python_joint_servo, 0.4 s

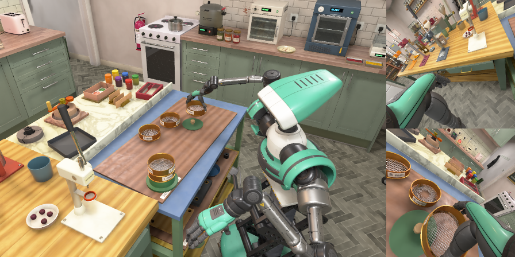R joints 78 125 -80 107 -103 47 -143, 309 -664 120, 2 0 -100, 72 -69 2, 96, tips 16 -23 117, 21 116 119, 4 116 121, -12 112 119, -28 105 102. L joints 52 68 -2 113 71 -103 22, 459 380 295, 0 0 -100, -100 0 0, 96, tips 15 12 123, 21 -106 124, 4 -106 125, -13 -107 122, -28 -104 102. Torso joints 235. Base. Camera 607 881 1051, -15 -80 -57, -99 17 2
right.servo_j([1.354, 2.175, -1.404, 1.872, -1.791, 0.813, -2.500])
right.gripper.move(0.096)
right.move_thumb(0.016, -0.023, 0.117)
right.move_index(0.021, 0.116, 0.119)
right.move_middle(0.004, 0.116, 0.121)
right.move_ring(-0.012, 0.112, 0.119)
right.move_little(-0.028, 0.105, 0.102)
left.servo_j([0.900, 1.181, -0.035, 1.966, 1.242, -1.799, 0.388])
left.gripper.move(0.096)
left.move_thumb(0.015, 0.012, 0.123)
left.move_index(0.021, -0.106, 0.124)
left.move_middle(0.004, -0.106, 0.125)
left.move_ring(-0.013, -0.107, 0.122)
left.move_little(-0.028, -0.104, 0.102)
torso.move(0.235)
base.move(0.000, 0.000, 0.000)

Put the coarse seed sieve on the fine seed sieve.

right.servo_j([1.353, 2.130, -1.276, 2.088, -1.880, 0.943, -2.329])
right.move_thumb(0.011, -0.009, 0.121)
right.move_index(0.021, 0.102, 0.124)
right.move_middle(0.004, 0.105, 0.124)
right.move_ring(-0.012, 0.107, 0.121)
right.move_little(-0.028, 0.105, 0.101)
left.servo_j([0.895, 1.182, -0.031, 1.966, 1.243, -1.797, 0.387])
